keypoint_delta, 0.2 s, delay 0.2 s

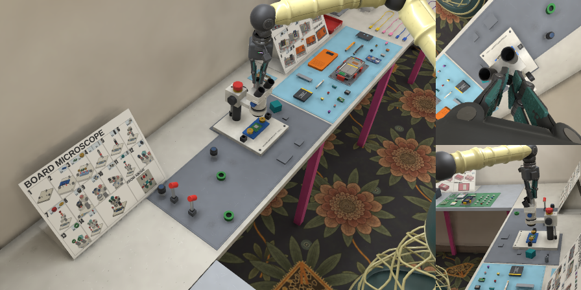R 145 926 1213, -1 100 0, -100 -1 8, 12. Camera 1204, 0 73 68, 100 0 0

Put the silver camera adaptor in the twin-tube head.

R500501500485500482515500520
